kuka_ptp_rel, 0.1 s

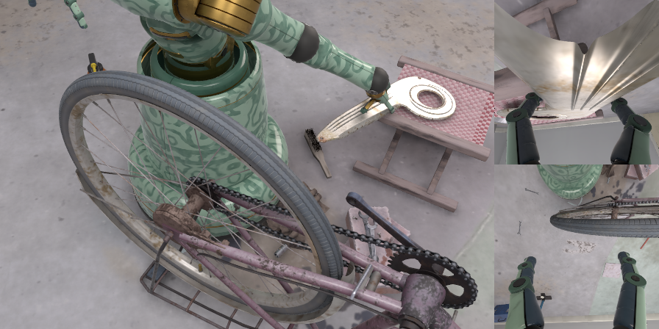R joints 146 13 -74 93 126 -109 1, 356 28 843, 0 0 -100, 0 100 0, 83, tips 0 -50 96, 0 49 97. L joints -23 6 86 38 23 -40 -32, -297 394 288, -52 9 -85, -33 -94 9, 61, tips 0 39 96, 0 -32 96. Torso joints 8. Camera 732 572 1264, -53 -31 -79, -52 86 0

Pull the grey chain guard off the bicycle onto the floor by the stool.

R: PTP_REL {A1 0.03, A2 -0.01, A3 0.01, A4 -0.08, A5 0.01, A6 -0.05, A7 -0.04}
L: PTP_REL {A1 -0.86, A2 -1.90, A3 -0.21, A4 5.08, A5 -0.51, A6 -2.90, A7 1.52}
L: GRIP(63.3)
L: SET_thumb({thumb_x 0.0, thumb_y 2.1, thumb_z -0.2})
L: SET_index({index_x 0.0, index_y -2.6, index_z -0.2})
